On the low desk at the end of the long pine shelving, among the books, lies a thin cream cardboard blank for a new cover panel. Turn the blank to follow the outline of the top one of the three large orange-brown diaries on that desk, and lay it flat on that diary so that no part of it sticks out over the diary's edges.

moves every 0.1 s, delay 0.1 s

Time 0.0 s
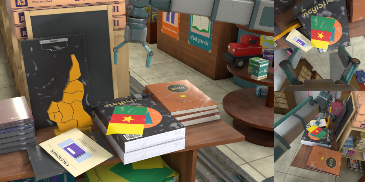C523 R494592521488598486599513504096e525539529

hold
R499500498502498502500
R498501495504496505500
R497501490508493508500
R496502486511490511500
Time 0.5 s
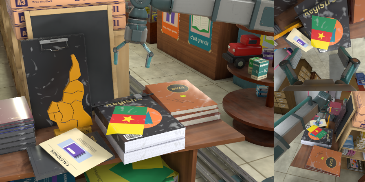C523 R493592520485598489599516507096e526539527

R495503483513488513500
R494504482514487514500
R493505481515487514500
R493505480516487514500
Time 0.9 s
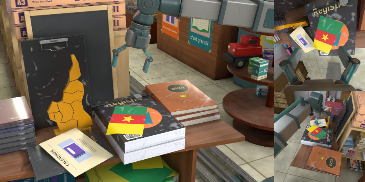C523 R492593516474597499594526521096e531541518

R493506479516487513500
R494507478516486512500
R493508477516486511500
R493509476517486510500
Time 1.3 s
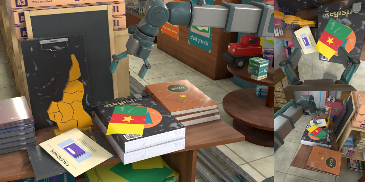C523 R489595509459591511585534540096e537546506

R493511474517485509500
R492512473517484508460
R492514472516483506460
R492515470516483504460
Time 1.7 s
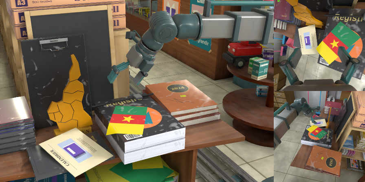C523 R487598501447582520573532561096e541553495

R492517468516482502460
R491520467515481499460
R491521466514481497465
R491523466514481496500
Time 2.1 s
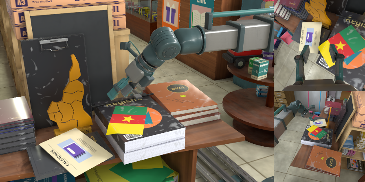C523 R484604490440577523557521579056e542560485

R492523467514481496500
R492524467514481496500
R492525468514481496500
R492526468514481496500
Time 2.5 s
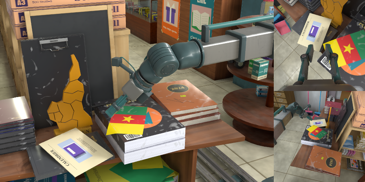C523 R480613478439576523536502593033e539567475

R492527469515481496500
R492526470515481497500
R493526472516482497500
R493524475518484497500
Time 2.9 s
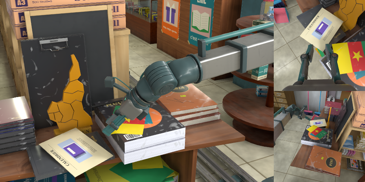C523 R478622467437574522515484598033e536575466

R494523478520487498500
R495522480521489498500
R495520482522491499500
R496519483523492499500
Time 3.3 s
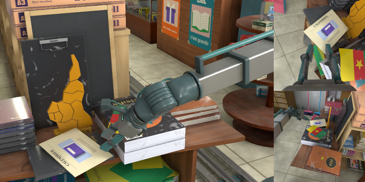C523 R476629460435570529499461592033e534584457

R496518485523493499500
R496518485524494498500
R496517487524495498500
R496516487524495498500
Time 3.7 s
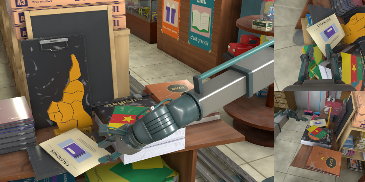C523 R474636455433562542491438578033e533594445

R497516489524496497500
R497515489524497497500
R498515490524498497500
R498515491524498497500
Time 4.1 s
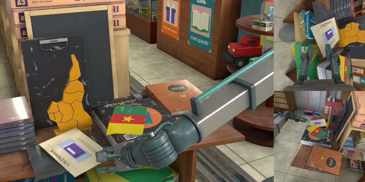C523 R473641451433551554485419557033e531604435

R498514491523499497500
R498513492523499496500
R498511494520500497500
R499509495515500497500
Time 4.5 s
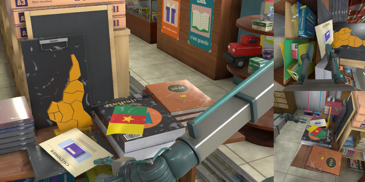C523 R472645448434539564481409536033e529615426

R499506497510500498500
hold
hold
R500500500
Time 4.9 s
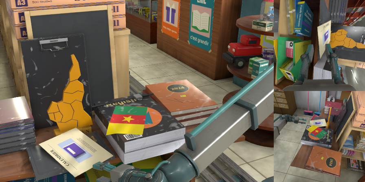C523 R472647447435531569479405523033e528621422

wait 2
R497502502503500503500
R494505504506500506500
R490509506510500509500
R487511507513500511500
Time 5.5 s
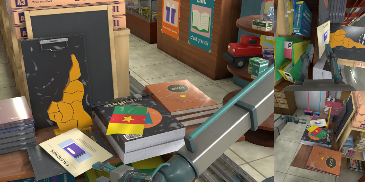C523 R471648448434527570481404520033e527624422

R486512508515500513500
R485512508516499513500
R485510509514499512500
R485508511512500510500
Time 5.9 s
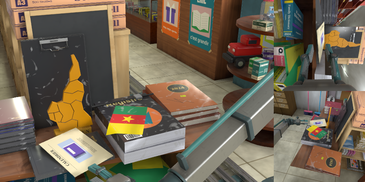C523 R467651450432510573492400506033e524638422

R485504513
R484502515504500504500
R485499515
R486499514
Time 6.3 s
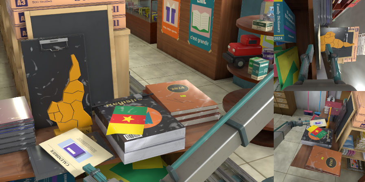C523 R462654455432493573503400493033e519647426

hold
R495500505
hold
R500500500500500500467
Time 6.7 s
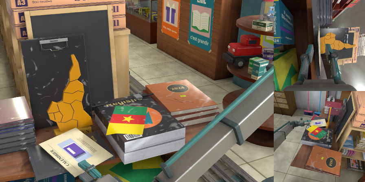C523 R458653458431492572504400493033e516647429

hold
hold
R500500500
hold
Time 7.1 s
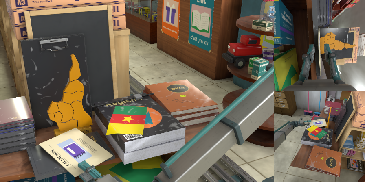C523 R458653458431492572504400493022e516647429

hold
hold
hold
hold
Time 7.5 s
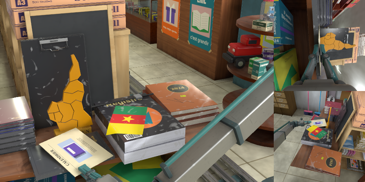C523 R458653458431492572504400493001e516647429

hold
R502488494
R504474487500500499500
R505455483498500499500
R505442484497500498500
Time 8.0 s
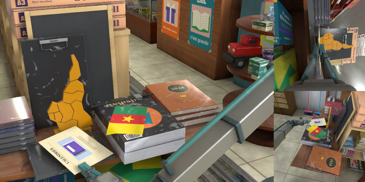C523 R459649456431493572503400493001e516644428

R506433488496500498500
R510433493496501498500
R522445507496503499500
R536460522497505499500
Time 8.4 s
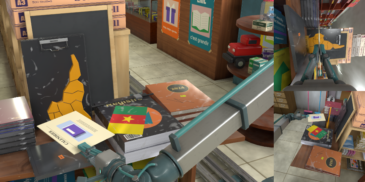C523 R460630452432497573501400497001e519623424

R547478535499507500500
R553489542500508500500
R555497546500509500500
R556499547500509500500
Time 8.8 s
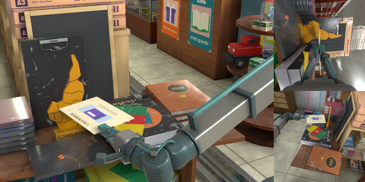C523 R474620461437500577500400500001e530612431

R556500547500509500500
R556500547500509500500
R556500547500509500500
R556500547500509500500
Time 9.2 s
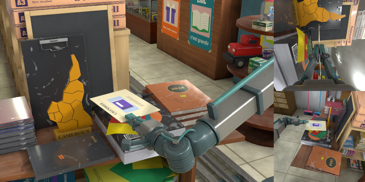C523 R495619479446500584500400500001e544611443

R556500547501510500500
R556500547501510500500
R556500547500509500500
R556501546500509500500
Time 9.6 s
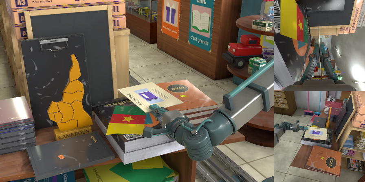C523 R514619494455500589500400500001e558611455

R556504546500508500500
R555508545500508500500
R553513544500508500500
R550516541500507500500
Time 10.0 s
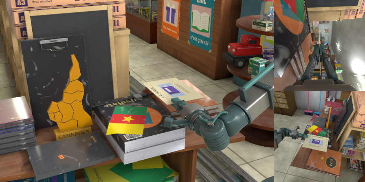C523 R533621510463500593500400500001e572610467

R541516534500505500500
R530513525500503500500
R517509514
R508505507
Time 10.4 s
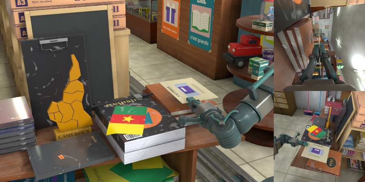C523 R546626520467499595500400500001e583614477

R502502502500501500500
hold
hold
R498511507
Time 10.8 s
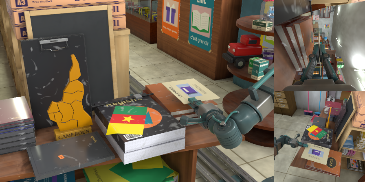C523 R548627521469500595500400500001e584615478

R496521513
R495528515
R495527512
R497523507
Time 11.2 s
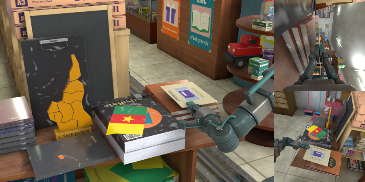C523 R547632525469499595500400499001e583619481

R498519504
R499512501
hold
hold
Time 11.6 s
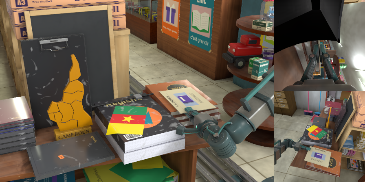C523 R546639527469499595500400500001e582625482

hold
R500500500500500500510
R500500500500500500507
hold
hold
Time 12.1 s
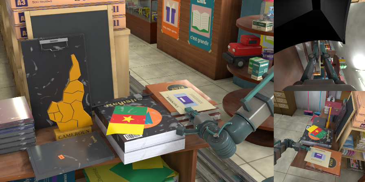C523 R546640527469500595500400500008e582626482

R501500498
R504500490
R507499481499500500500
R508496479496501499500
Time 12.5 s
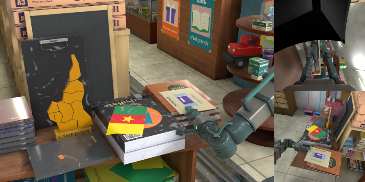C523 R546640526469500595500400500013e582626481

R508493483492502498500
R507488492487503497500
R506484499483504496500
R505482504480504495500
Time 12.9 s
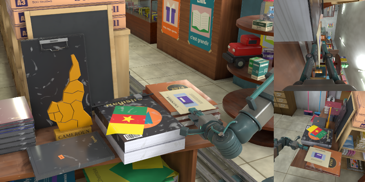C523 R549638520470508595499400507013e584620476

R504482507479504495500
R504486511478505495500
R503491516478505495487
R503497521478505495500
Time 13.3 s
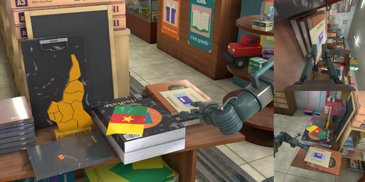C523 R550632522476532592494405531013e584603480

R502501525479505495500
R502504527479505495500
R502505528479505496500
R502505527479504496500
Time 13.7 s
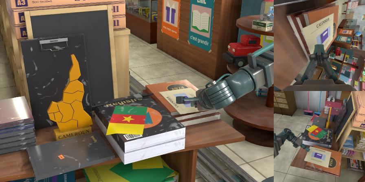C523 R551631528483552584492415552000e582592491

R501504525481504496500
R501503520485503497500
R501502515489502498500
R501501508493501499500
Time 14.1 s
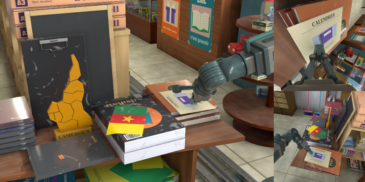C523 R552633538491573568491431572000e580585505

R500500504
hold
hold
hold
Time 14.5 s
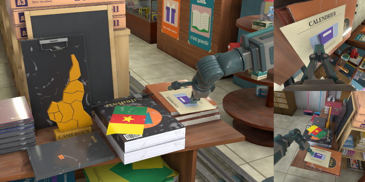C523 R552633540492577564492436576000e580583509

R500503500
R500507500
R499508503
R498507506
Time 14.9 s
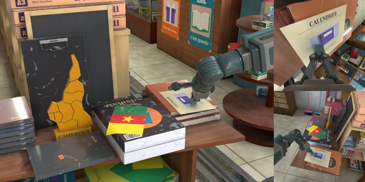C523 R552634540492577564491436576000e580584509

R496504512
R494502518
R493502522
R492501524
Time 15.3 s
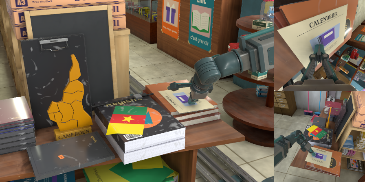C523 R551636544492577564492436576000e579585511

R492501524
R491501524
R492501523
R493501520
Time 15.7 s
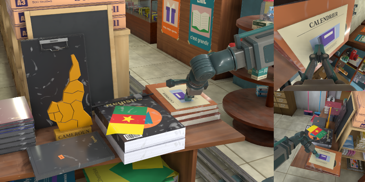C523 R548636552492577564492436576000e577585517

R495501514
hold
hold
hold
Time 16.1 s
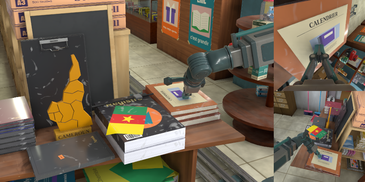C523 R547636556492577564491436576000e575585521

hold
R500489499
R501475495
R502460483
R504452471500500499540
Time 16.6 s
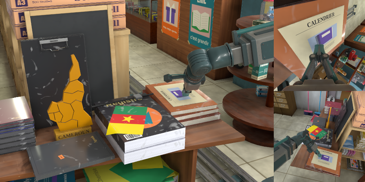C523 R547631555492577564491436576000e575583521

R504450464500500499540
R505452463500500500540
R505460469500500500540
R504470476501500500540
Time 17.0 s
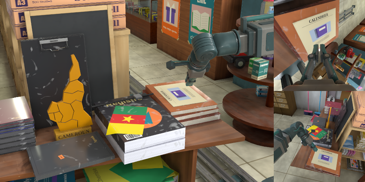C523 R548616546493577564491436576004e576570513

R502483485501501500540
R501492493500501500540
R500498498500500500536
hold
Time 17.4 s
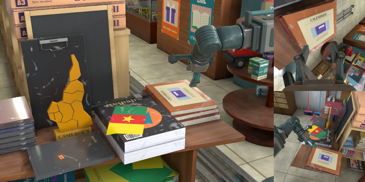C523 R549609539493577564492436576065e577564508

R500500500
hold
hold
hold
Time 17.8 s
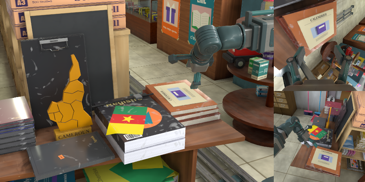C523 R549609539493577564491436576079e577564508

hold
hold
hold
hold
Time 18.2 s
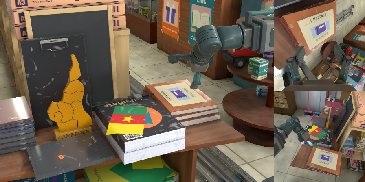C523 R549609539493577564491436576079e577564508

hold
hold
hold
hold
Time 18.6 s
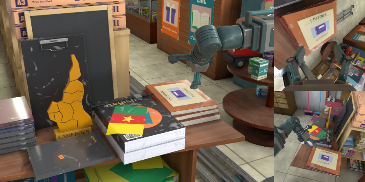C523 R549609539493577564491436576079e577564508

done
